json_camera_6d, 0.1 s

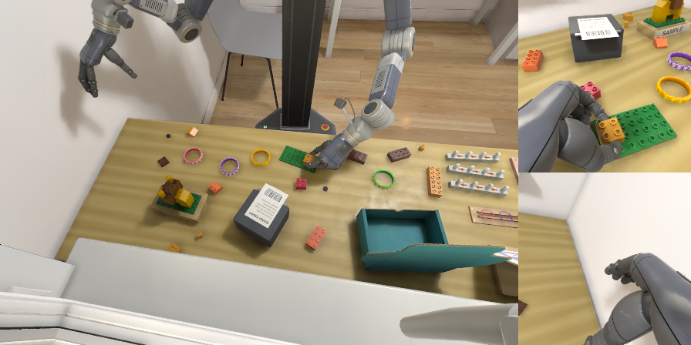R -412 -253 745, 6 58 81, -78 54 -33, 96, tips 15 -12 123, 21 106 124, 4 106 125, -13 107 122, -28 104 102. L 169 -43 862, -47 19 86, 46 -78 42, 17, tips 18 -25 124, 16 -69 125, 7 -45 63, -10 -43 56, -22 -41 51. Base. Camera 1521, -7 -49 -87
{"right": {"position": [-0.412, -0.253, 0.745], "rotation": [0.629, 0.610, -0.482, -0.775, 0.541, -0.326], "gripper": 0.096, "thumb": [0.015, -0.012, 0.123], "index": [0.021, 0.106, 0.124], "middle": [0.004, 0.106, 0.125], "ring": [-0.013, 0.107, 0.122], "little": [-0.028, 0.104, 0.102]}, "left": {"position": [0.169, -0.043, 0.862], "rotation": [-0.749, -0.600, -0.281, 0.464, -0.778, 0.423], "gripper": 0.017, "thumb": [0.018, -0.025, 0.124], "index": [0.016, -0.069, 0.125], "middle": [0.007, -0.045, 0.063], "ring": [-0.010, -0.043, 0.056], "little": [-0.022, -0.041, 0.051]}, "base": [0.000, 0.000, 0.000]}

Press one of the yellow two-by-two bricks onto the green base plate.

{"right": {"position": [-0.412, -0.253, 0.745], "rotation": [0.629, 0.610, -0.482, -0.775, 0.540, -0.327], "gripper": 0.096, "thumb": [0.015, -0.012, 0.123], "index": [0.021, 0.106, 0.124], "middle": [0.004, 0.106, 0.125], "ring": [-0.013, 0.107, 0.122], "little": [-0.028, 0.104, 0.102]}, "left": {"position": [0.169, -0.043, 0.862], "rotation": [-0.750, -0.598, -0.281, 0.463, -0.779, 0.422], "gripper": 0.021, "thumb": [0.019, -0.022, 0.124], "index": [0.016, -0.072, 0.125], "middle": [0.007, -0.045, 0.063], "ring": [-0.010, -0.043, 0.056], "little": [-0.021, -0.041, 0.052]}, "base": [0.000, 0.000, 0.000]}
